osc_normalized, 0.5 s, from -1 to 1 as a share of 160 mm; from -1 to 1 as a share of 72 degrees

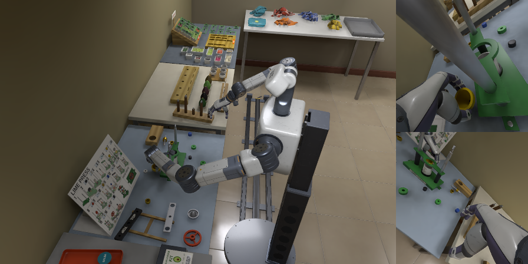R 420 -355 946, 2 -5 -100, 96 28 0, 81, tips 15 -1 124, 24 95 125, 6 95 125, -10 40 66, -21 39 59. L 666 53 802, 0 0 -100, -51 86 0, 49, tips 15 -13 124, 24 -77 125, 6 -78 125, -10 -40 63, -21 -39 57. Base. Camera 26 1223 2088, 25 -75 -62, -94 -33 2

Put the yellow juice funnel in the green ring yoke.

[0.000, 0.000, 0.000, 0.000, 0.000, 0.000, -0.69, 0.000, 0.000, 0.000, 0.000, 0.000, 0.000, 0.000, 0.000, 0.000, 0.000, 0.000, 0.000, 0.000, 0.000, 0.000, 0.004, -0.011, 0.214, 0.000, 0.001, 0.027, 0.29, 0.000, 0.000, 0.000, -0.002, 0.008, -0.006, 0.001, 0.012, -0.003, 0.001, 0.000, -0.024, -0.002, -0.004, -0.019, 0.000, 0.000, 0.000]
